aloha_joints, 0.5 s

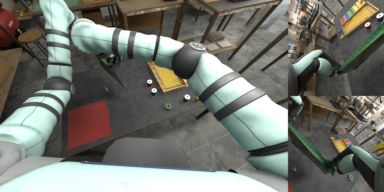R joints 97 -2 -65 64 99 -128 168, 472 173 305, 0 24 -97, 77 -62 -15, 0, tips 12 37 102, 18 43 105, 3 45 103. L joints 57 27 10 75 75 -127 7, 610 319 307, 0 24 -97, -77 62 16, 0, tips 11 -40 102, 19 -43 106, 2 -42 103. Torso joints 285. Base. Camera 105 9 658, 51 3 -86, 5 -100 0
[0.997, 0.473, 0.170, 1.305, 1.308, -2.220, 0.120, 0.00, 0.011, -0.040, 0.102, 0.019, -0.043, 0.106, 0.002, -0.042, 0.103, 1.684, -0.037, -1.130, 1.121, 1.723, -2.241, 2.929, 0.00, 0.012, 0.037, 0.102, 0.018, 0.043, 0.105, 0.003, 0.045, 0.103, 0.285, 0.000, 0.000, 0.000]

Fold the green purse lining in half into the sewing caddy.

[0.998, 0.473, 0.169, 1.300, 1.306, -2.217, 0.117, 0.00, 0.018, -0.066, 0.084, 0.014, -0.018, 0.091, 0.004, -0.035, 0.099, 1.684, -0.037, -1.130, 1.118, 1.722, -2.241, 2.927, 0.00, 0.017, 0.063, 0.086, 0.015, 0.020, 0.092, 0.004, 0.037, 0.099, 0.285, 0.007, -0.006, -0.034]
